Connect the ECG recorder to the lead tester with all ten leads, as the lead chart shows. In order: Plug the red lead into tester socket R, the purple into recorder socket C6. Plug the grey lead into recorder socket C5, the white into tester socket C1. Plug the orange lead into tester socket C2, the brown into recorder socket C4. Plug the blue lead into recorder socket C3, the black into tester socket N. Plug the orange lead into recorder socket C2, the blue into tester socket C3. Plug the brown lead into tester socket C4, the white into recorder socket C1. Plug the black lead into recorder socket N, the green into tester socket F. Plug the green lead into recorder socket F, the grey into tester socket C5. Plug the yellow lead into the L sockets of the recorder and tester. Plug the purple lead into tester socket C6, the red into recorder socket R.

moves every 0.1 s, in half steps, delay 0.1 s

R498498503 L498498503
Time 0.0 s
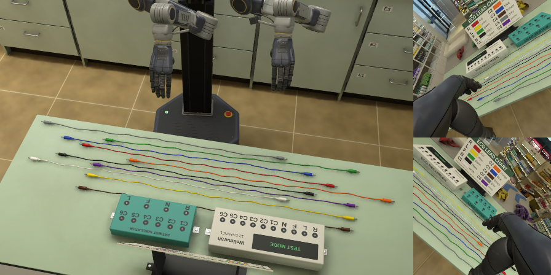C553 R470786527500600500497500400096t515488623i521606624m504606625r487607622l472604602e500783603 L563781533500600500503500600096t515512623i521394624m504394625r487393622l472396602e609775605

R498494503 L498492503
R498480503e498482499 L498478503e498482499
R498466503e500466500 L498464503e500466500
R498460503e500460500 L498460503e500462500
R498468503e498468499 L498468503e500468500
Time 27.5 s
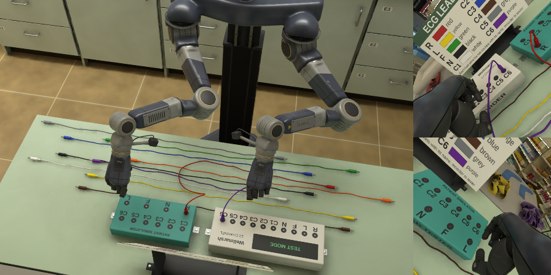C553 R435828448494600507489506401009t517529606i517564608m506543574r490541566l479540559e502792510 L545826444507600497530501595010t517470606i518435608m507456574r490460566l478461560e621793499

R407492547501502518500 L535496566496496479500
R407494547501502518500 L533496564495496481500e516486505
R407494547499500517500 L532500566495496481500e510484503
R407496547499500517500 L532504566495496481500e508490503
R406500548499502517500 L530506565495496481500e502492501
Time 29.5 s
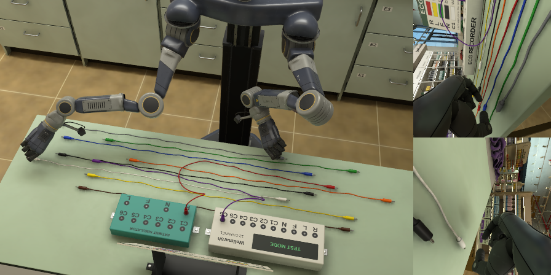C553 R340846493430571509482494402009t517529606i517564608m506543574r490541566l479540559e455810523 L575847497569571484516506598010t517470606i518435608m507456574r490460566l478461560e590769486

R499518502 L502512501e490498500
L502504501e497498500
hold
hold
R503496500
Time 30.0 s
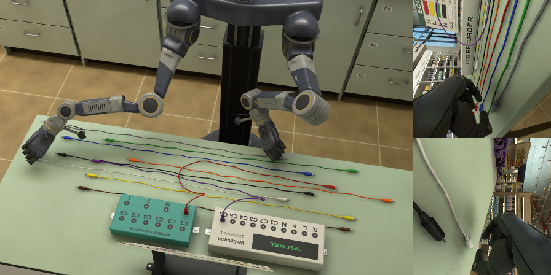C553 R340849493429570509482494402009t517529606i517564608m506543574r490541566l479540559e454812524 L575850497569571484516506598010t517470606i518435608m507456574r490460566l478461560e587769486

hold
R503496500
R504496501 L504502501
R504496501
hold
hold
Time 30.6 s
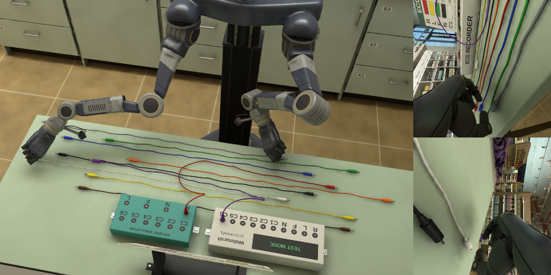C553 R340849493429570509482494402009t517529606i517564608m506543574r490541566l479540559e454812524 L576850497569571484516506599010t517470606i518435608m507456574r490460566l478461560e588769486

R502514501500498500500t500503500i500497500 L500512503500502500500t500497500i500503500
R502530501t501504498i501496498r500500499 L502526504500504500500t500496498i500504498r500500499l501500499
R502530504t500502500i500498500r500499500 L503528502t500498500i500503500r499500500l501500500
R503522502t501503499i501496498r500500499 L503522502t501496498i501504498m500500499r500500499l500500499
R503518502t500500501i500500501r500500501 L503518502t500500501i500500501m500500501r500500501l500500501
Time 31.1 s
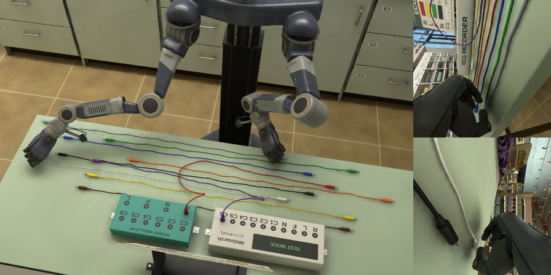C553 R340855493430571508483494402005t518532606i518562608m506543574r490540566l479540559e454814526 L576855497569571483518506598005t517467606i518438607m507456574r490460566l479461559e587773486

R502514501t500502499i500496499r500500499 L503514502t500498499i500503499m499500500r500500499l500500499
Rt499499501i499501501r500500501 Lt500502501i500499501m500500501r500500501l500500501
Ri500501500 Li500499501
L500500500
Rt501497501i500501500 Lt500502502
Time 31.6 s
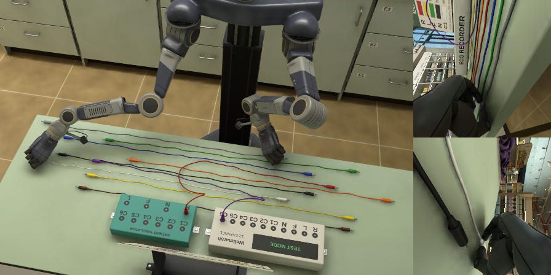C553 R340857493429570508483494402003t517534606i518561608m506543574r490540567l479540559e454815527 L576857497569571483518506598004t517467605i518439608m507457574r490460566l478461560e586775487

Rt501502501i500496500 Lt500498501i500504500
Rt501504501r500500499 Lt500496501i500505500
Rt501503501i501495500 Li500505500
Rt501498500i500499499 Lt501501500i500501499
Rt501505497i501493496m500500499r500500499l500500499 L502502501t502494496i502508495m500500498r500500498l501500498
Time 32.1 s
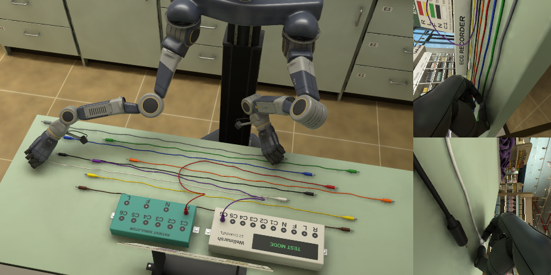C553 R340857493429570508483494402001t517535606i518559608m506543574r490540566l479540559e454815527 L576857497569571483518506598001t517465607i518442609m507457574r490460567l478461560e586775487

Rt502513492i502487491m501500497r500500497l500500497 Lt502486492i503514491m500500497r500500497l501500497
R503500502t503518489i504483489 L500500503t503481489i504518488m500500497r500500497
R503494502t503517490m500500497r500500497l501500498e501492493 L500492503m500500497r500500497l501500497
R504488501t504517490i498483490m500500497r500500497l501501498 L500480503i504519488m500500497r500500497
R507464501t504516491i502483490m500500497l501501498 L496464502t502484491i503515491m500500497r500500497l500500498e497472500
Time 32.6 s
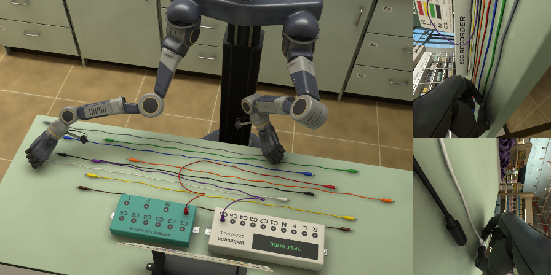C553 R340856493430571508483494402000t516536606i519558608m506543570r490540562l479540556e454814526 L576856497569571483518506598000t517465606i518442608m507456570r490460563l479461556e586775486

R514450501t503512493i502487493m500500497r500500497l500500498 L492452504t502489494i502511494m500500497r500500497l500500498
R518442499t502508495i502492495m500500497r500500497l500500498e507494491 L486446504t502491495i502509495m500500497l500500498e494458501
R518444499i500492495m500500497l500500498e514486483 L486446504m500500497r500499497l500499498e480446502
R513464500m500500497r500501497l500501498 L492466504t501491495m500500497l500499498e482458504
Rm500501498l500501498 L498488503
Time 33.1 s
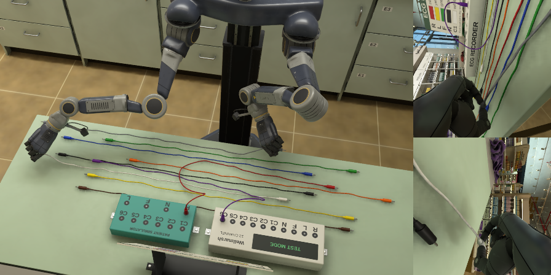C553 R343843493429570508483494402000t518535606i519557608m507543565r490540558l479540553e457812523 L572843498569571483518506598000t518465606i519443608m507456565r490460558l479460553e585764487

Lm500499498r500499499l500499498
Rm500501499r499501499l500501499
hold
Lr499499499
Rr500502499
R502498504
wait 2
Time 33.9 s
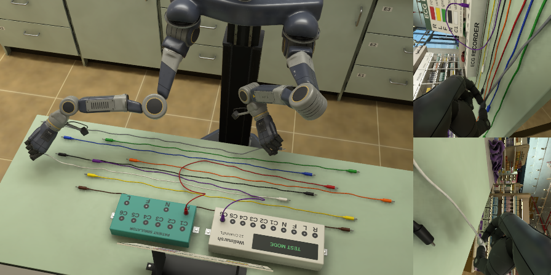C553 R344843493430570508483494402001t518535606i518557608m506544563r490543556l478542551e458811522 L572843498569571483518506598001t518465606i519443608m507455563r490458556l478459551e584762487

hold
Le507508501
Le521522499
Le530528498
R517486501 L501488496
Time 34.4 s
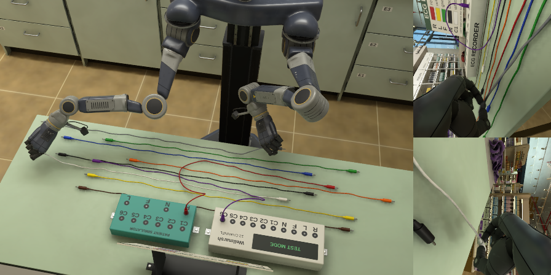C553 R343843493430570508483494402001t518535606i518557608m506544563r490543555l478542551e457811522 L572843498569571483518506598001t518465606i519443608m507455563r490458556l478459551e586765487

R547468499 L497466485e509458505
R574456497 L491446470e510428510
R589458497t501510494m500501500 L487442459e523426513
R596462494t501512493i502490494 L483444451e532438515
R600468492t501514492i502488493 L479450443e525448517
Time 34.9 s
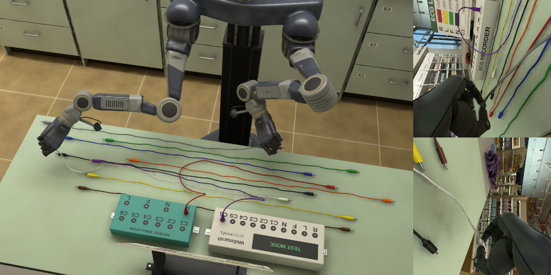C553 R360834492429570508483494402002t518535606i518557608m506545563r490543555l478542551e470813520 L569831490569571483518506598001t518465606i519443608m507455563r490458556l478459551e591754488

R601474491t501516491i503486492 L476460443501500506500e528456517
R600478490t501518489i503485490 L480470451502502517500
R601480488499500494500t502520488i504483489e584500510 L485478458505502527500
R602480487497500490500e579486506 L487482459505502529500r500499499
R602480484495502483500t503520487i503481488e573478504 L487484459505504529500t501490495i501510494e574510520
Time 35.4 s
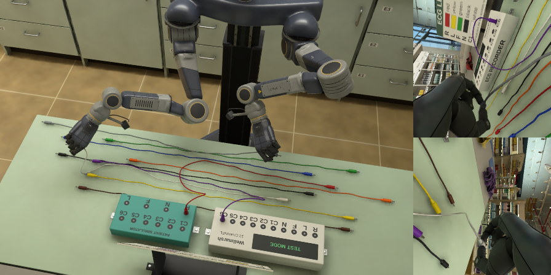C553 R387828488431572507483493402001t517535606i519558608m506545563r490543555l478542551e493816522 L563823476559580485517505598001t517465606i519443608m507455563r490458556l478459551e602743493

R600484482495502478500e566472501 L485486458506504531500e576526517
R599486481494502472500e562464498 L485488455506502531500i502510494e568530518
R597488480492502471500e560462499 L485488455505502529500t501491495i502509495e559540516
R597488477492502471500e559462503 L483490456505502529500t501489494i502511494e553546514
R597488474492502471500e556460506 L483492456505502529500t501491495i502509495e543538513
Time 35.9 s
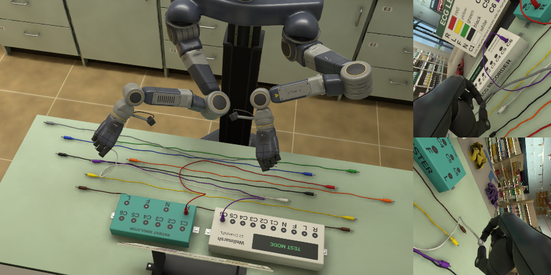C553 R415825482448585502480490402001t516536606i519557609m506545563r490543555l478542551e512809523 L558820464534593490519504598001t517465607i518443608m507455563r490457556l478459551e620749498

R596490472491502470500t504519488i503483487e552460508 L483494456505502529500e534530512
R594492468492502468500t503515492i502486491m500500499e548462510 L482496455506502531500t501489494i502511494e529530512
R594492465492502468500t503510495i501491494l500500499e544460512 L482496455506502531500t502487493i503513492e525532510
R592494461490502467500e540460511 L483496456505502529500t502485491i503514491e521534509
R587496457490502467500e534462509 L482498458505502529500t502483489i503516489e518536506
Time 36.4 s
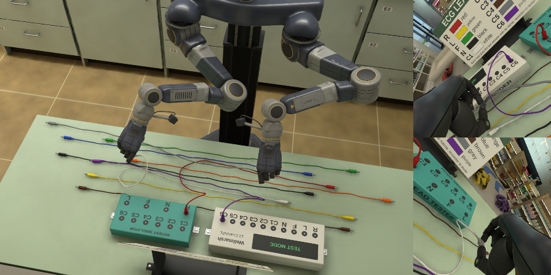C553 R442823472474596495475489404001t517535607i518557609m506545562r490543555l478542550e526798526 L552819451507600496519503598001t517465607i518443608m507455563r490457556l478459551e629758501

R583496453490502464500l500500501e526462505 L482500458506504531500t502481488i504518488
R576498448489502463500e517462501 L484502459508502529500t502483490i503516489l500499500
R571502446489502463500e511464496 L483504461506502528500t503482489i503518488
R561504446489502463500 L483506461505502529500t503482489i503517488
R550504443487502464500 L483508461505502529500t502486492i502514491m500499499r500499499
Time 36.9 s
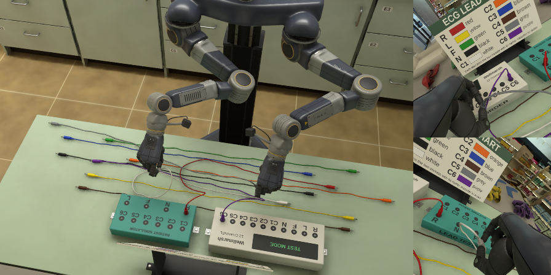C553 R465823458507599486469489406002t518535607i518557608m506545562r490543555l478542551e533788527 L547820440480598503521502598001t517465606i519443608m507455563r490457556l478458551e632768502

R540506443489502466500t501512493m500500501 L483508464505502529500t502490494i502511493
R533512442490502464500 L483510466508502529500t501491495i500509494
R525514443489504463500t501511494e471482472 L484512469508502529500i500509494
R517516442487504464500t501513493i502489494e465486470 L484516469505502529500
R511518445487502464500t502515492i503488493e461492469 L484518472505502529500
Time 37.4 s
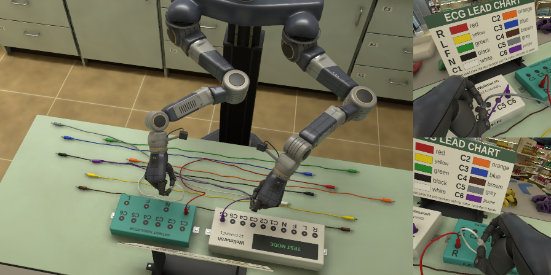C553 R476826441539589476463491407001t517535607i518557608m506545563r490543555l478542551e528783521 L541823430454588510523501597001t517465606i518443608m507454562r490456555l478458550e631781502

R504522447487502464500t502516490i503486491 L485520473508502529500
R500526449489504463500t503517489i501484489 L486522476506502528500
R494530452490504464500t504518489i498483488 L486524479506500528500
R494530459489502471500t505519488i502481486 L488524483504500524500
R492526471492502484500 L489522489502500514500e476526499
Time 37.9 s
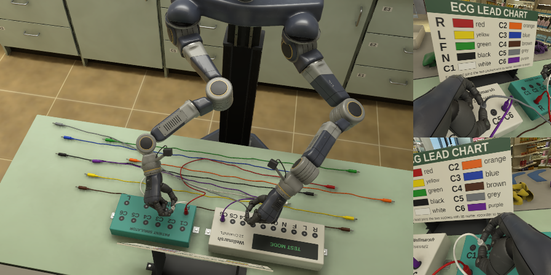C553 R478832425565568466459494409001t516536606i519558609m506545563r490543555l478542551e515783513 L537829422433572516524501597001t517465606i518443608m507454562r490456555l478458550e625796503

R494520482 L492516494
Rt505519487i504482487 L496508499
R499502502500500500500t505514491i503486491m500500499l501500500
Rt504510494i502490494l501500499
hold
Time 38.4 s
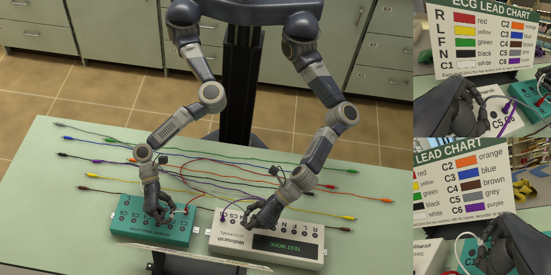C553 R477835421568564465458495409001t517535607i518558609m506545562r490543555l478542551e509785511 L535832421430569516524502597001t517465606i518443608m507454562r490456555l478458550e622800503

Rt502510494
Rl500500501
R496500505 L496496505
R495500503
hold
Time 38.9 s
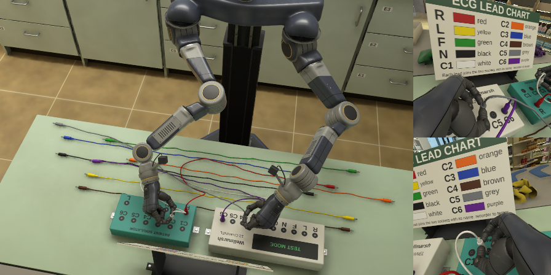C553 R477835422568564465458494409001t518535607i519557609m506545562r490543555l478542551e509785511 L535832421430570516524502597001t517465606i518443608m507454562r490456555l478458550e622800503

hold
hold
R500498503
hold
R502498501 L498498503
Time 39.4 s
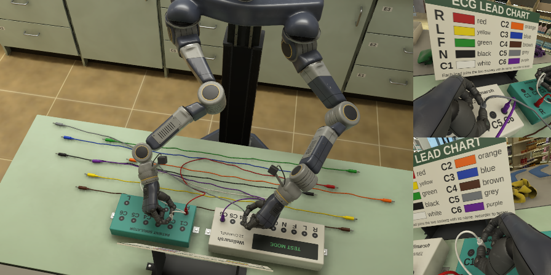C553 R477835422568564465458494409001t518535607i519557609m506545562r490543555l478542551e509786511 L535832421430570516524502597001t517465606i518443608m507454562r490456555l478458550e622800503

R514500496500500497500 L485498506
R527500488499500494500 L470498509502500501500
R532502485498500493500 L467500510
R530504485499500492500 L470504509499500502500
R523508490497500490500e494500498 L477506507499500502500
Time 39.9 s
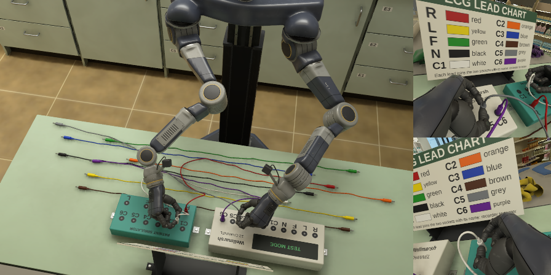C553 R483836418570561464458496409001t518535607i519557609m506545562r490543555l478542551e510786512 L530832422429569517524501597001t517465606i518443608m507454562r490456555l478458550e620800502

R517508495497502490500 L482508506
R510508497 L488508506
R507510498 L493508505
R503506500 L498506503
hold
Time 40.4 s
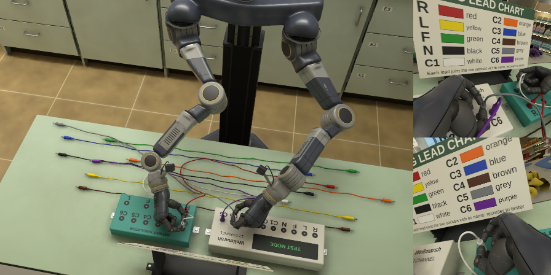C553 R486839416573557463457497410001t518535607i519557609m506545562r490543555l478542551e510786512 L526835423429569516524501597001t517465606i518443608m507454562r490456555l478458550e618802502

hold
hold
hold
hold
hold
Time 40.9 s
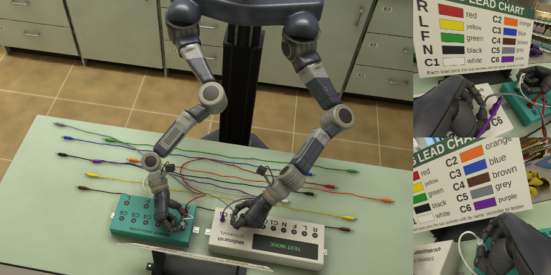C553 R486839416573557463457497410001t518535607i519557609m506545562r490543555l478542551e510787512 L526835423429569516524501597001t517465606i518443608m507454562r490456555l478458550e618802502

R498500503 L500498503
hold
R498502503 L500500503
R500504503 L500504503
R500508503 L500506503
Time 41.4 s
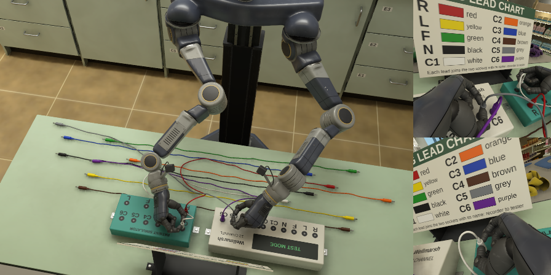C553 R486839416573557463457497410001t518535607i519557609m506545562r490543555l478542551e509787512 L526835423429569516524501597001t517465606i518443608m507454562r490456555l478458550e618802502

R500510503 L498506503
R498506503502498507500 L498506503
R498504503506498515500t501511494m500500501 L499508502
R499502502509500517500t502513493i502488493 L499512502
R498502503508502516500t501515491i502487491 L498514503t501489494i502511493m500501501r500500501e497500498
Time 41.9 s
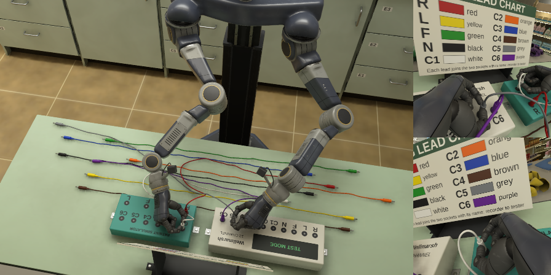C553 R486841417570563466458497409001t519535606i519557608m506545562r490543555l478542551e510788512 L526837423429568516524502597001t518465606i518443608m507454562r490456555l478458550e617803502

R499502502504500511500t501517490i501485490 L498516503t501487493i503512492
R497502500502500504500t501519489i500484489 L499514502t501485492i503514492
Rt503520487i502482487 Lt501483490i503516490
Lt501481489i504517489
Lt502480488i504517488
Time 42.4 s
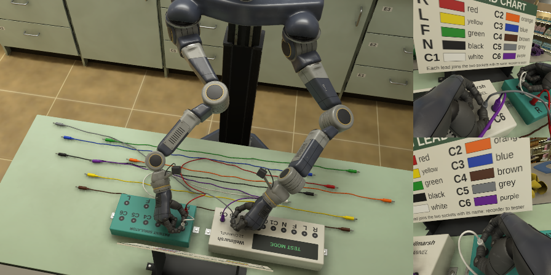C553 R486841417565568467458497409001t519535607i519557608m506545563r490543555l478542551e512787513 L527839423429568516524502597001t518465606i519443608m507455563r490457556l478458551e617804502

Rt502521486i504482488
hold
hold
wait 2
R496504505
hold
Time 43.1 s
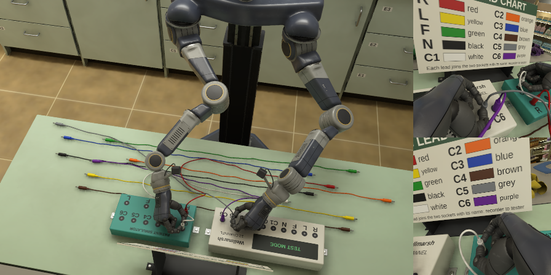C553 R486841417565568467458497409001t519535607i518557608m506545563r490543555l478542551e512787513 L527839423429568516524502597001t518465606i519443608m507455563r490457556l478458551e617804502

hold
R496506505
R495508506
R496512505
R496516505
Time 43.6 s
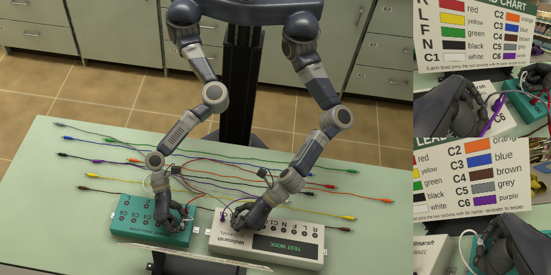C553 R486841417565568467458496409001t520535607i518557608m506545563r490543555l478542551e512788513 L527839423429568516524502597001t518465606i519443608m507455563r490457556l478458551e617804502

R498514503
hold
R498512503
hold
hold
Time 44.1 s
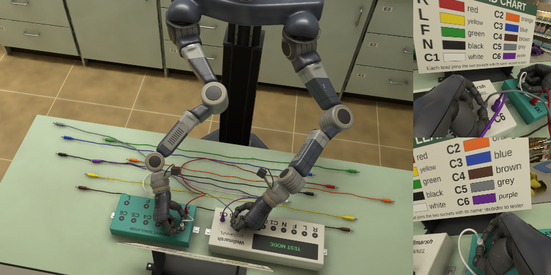C553 R485843417565568467458496409001t520535607i518557608m506545563r490543555l478542551e511788513 L527839423429568516524502597001t518465606i519443608m507455563r490457556l478458551e617804502

hold
R499506504t499511494i502490495 L498502503t500490495i502510495
R500500503t500501500i500499500e498490496 L498500503t499500500i500501500
Rt500498500i500501500e498490496 L499498502t500502500i500499500
R500500503502500501500t500497500i499503500 L499498504498500496500t500503500i499497500
R500496503506500515500t500496500i499504500 L498496503494500485500t500504501i499496500
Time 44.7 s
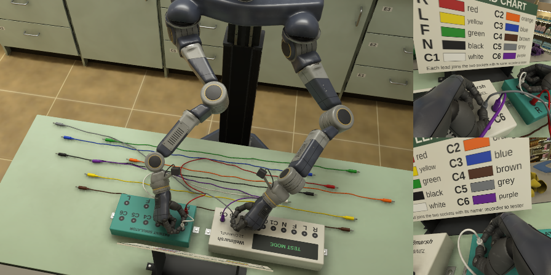C553 R485843417565568467458497409002t520534607i518557608m506545563r490543555l478542551e511787512 L527839423429568516524501597001t518466606i519443608m507455563r490457556l478458551e617803502

R502490501512500527500 L498494503492500471500t500502500
R503490502515500532500t499499500i500503500m500499504r500499502l500499501 L496492505492500465500i500498500m500501504r500501502l500501501
R502492501516500535500t498501500m500499506r500498506l501498505 L496492505491500463500i500498500m500501506r500502506l501503503
R503492500516500535500m500500506r500498504l501497505 L493494505491500463500m500500506r500501504l501502506e478438470
R503494500516500535500m500500506r500497504l501499505 L493496502491500463500m499500506r500502506l501501504e473444473
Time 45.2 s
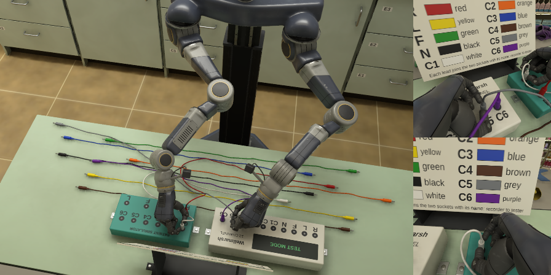C553 R485842417547585476459497409007t519531607i518562608m506544567r490542558l478541553e516786515 L527838423448585511524502597006t518468606i518439608m507456566r490458558l478459552e617792497

R503494500516500535500m500499505r500498504 L493496502491500463500m499500505l500500502
R502496501514500531500l500500503 L495496503492500465500l500500502
R502496501508500519500m500500502 L498496503493500479500m500500502r500500502
Rr500500502 Lr500500502
Rl501500501 Ll500500502
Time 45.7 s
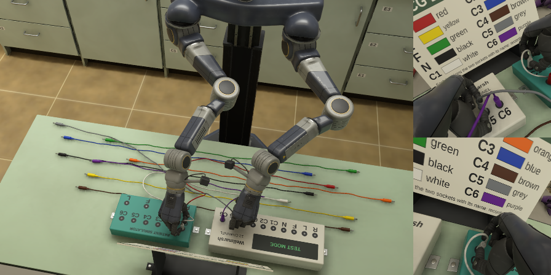C553 R485841417522597487459497409006t518532607i518563608m506543573r490539564l478539559e520787517 L527838422475597504525502597006t518468606i518437608m506457573r490460565l478460557e611780491

R499500504500500500500r500501501
Rr500501501
Ll501501501
Rt499505499i500494499 Lt499495500i500505500
R498502503 L499502502
Ri501495500 Lt500496500i501505500
R498502503t500500499i500498499 Lt500503500i500501500
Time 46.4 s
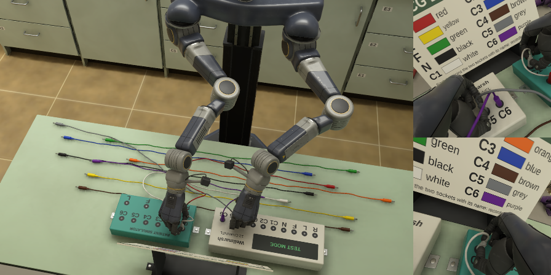C553 R485842417521597488459497409002t517535607i518559608m507544574r490540566l479539560e520787517 L527838422476597504525502597002t517465606i518441608m506457574r490460566l479461560e611780491

Rt501508495i502491495m500500498r500500498l500500498 Lt501495497i501507496m500500499r500500499l500500499
Rt502515491i503485490m500500497r500500497 Lt502487492i503514491m500500497r500500497l500500497
Rt503518489i504483489m500500497r500500497l501500497 Lt503481489i504518488l501500497
Ri503482489m500500497r500500497 Lm500500497r500500497
R499502504t502519489m500500497r500500497l501500498 L499502504t502481489m500500497r500500497l501499497
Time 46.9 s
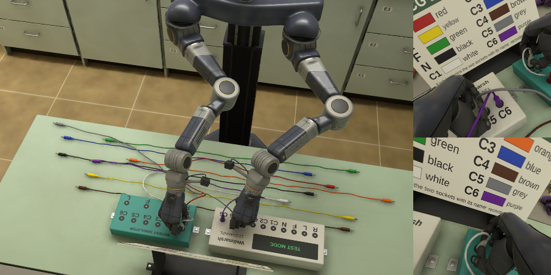C553 R485842417521597488459497409001t518535606i519558607m507544571r490540563l479539557e520787517 L527839422476597504525502597000t518465606i518443607m506457571r490460564l479461557e611780491

R499508504m500500497r500500497l500500498 L499506504t502483490i504517490m500500497e495494496
R499512504m500500497r500500497l500500498 L499510504t502486492i503515492m500500497r500500497l500500498e492500497
R499516504 L500514503t502484490i504516490m500500497r500500497l500500498
R499520504i503482488m500500497r500501497l500501498 L500518503t502482489i504518489m500500497l500500498
R499524504 L500520503t502481489i504519488m500500497r500499498l500499498
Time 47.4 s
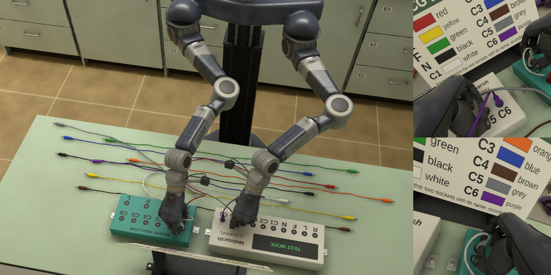C553 R485842417521597487459496409001t518535606i519557608m507544567r490540559l479540554e520787517 L527839423475597504525503597000t518465606i518442608m506456567r490460560l479461554e611780491

R499526504m500500497l500501498 L500522503m500499498r500499498
R499528504 L499524504m500499498l500499499
R499530504m500501498r499501499l500501499 L500526503m500499499r499499499l500499499
R499530504 L500524503
L499522504502500497500
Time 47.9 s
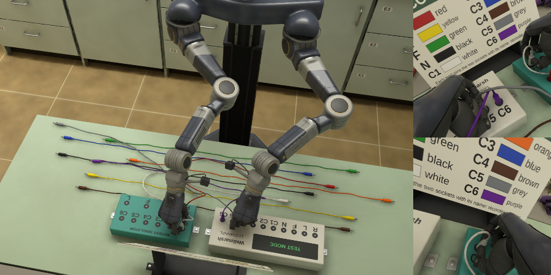C553 R485843417521597486459496409001t518535605i519558607m507544563r490541557l478541552e519788517 L527840423475597503525503597001t518465606i519442608m506455563r490459557l478459552e610781491

Rr500502499l500500499 Lr500498499
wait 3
R502518504
R502520504
R502522504
R502524504
R501526506
hold
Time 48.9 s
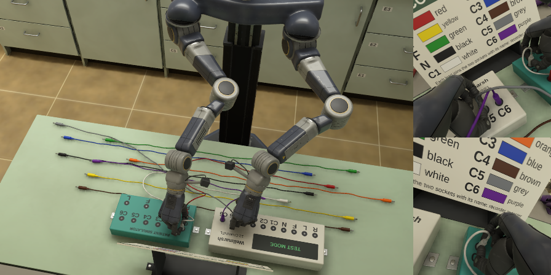C553 R485844417521597486459496409001t518535605i519558607m507545562r490543556l478541551e519789517 L527840423475597503525503597001t518465605i519442607m506455563r490457556l478459551e610781491

hold
R500512503t501510495i502490495 L500510503t501483491i503517490m500500501
R499502502t500500501i500499500 L499500502t500492496i501508495m500501505r500502503l500501501
R499500502t500498500i500501500 L498498503t499502500i499497499m500499507r500501505l501501505
R500500503t499497501i499503500 Lt499506501i499493500m500501509r500502506l501502508
R499500504t500496501i499504500 L500498503t500507502i499492501
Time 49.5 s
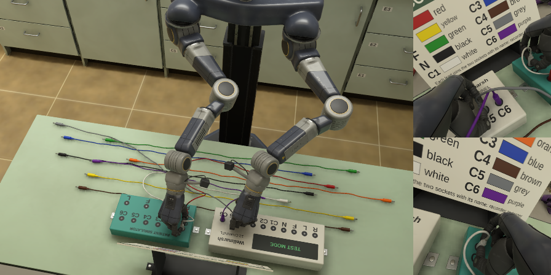C553 R485844417521597488459497409003t519534606i519558607m507545562r490543556l478541551e519789517 L527840423476597504525502597001t518465605i518442607m506456567r490459559l478460553e610781491

R496496505t500496500i499504500 L503496502t500506501m500501504r500500502
R491492508t500498499i499504500m500499504r500499502l500499501 L510492500t500501500i500499500r500500502
R484486513t499499500m500499506r500498506l501498505e499488494 L520486500r500500502
R471474523m500500506r500499504l501499504 L537474501r500500502e525486507
R460462535502500501500m500500506r500497504l501499506 L556464501r500500502e540476514
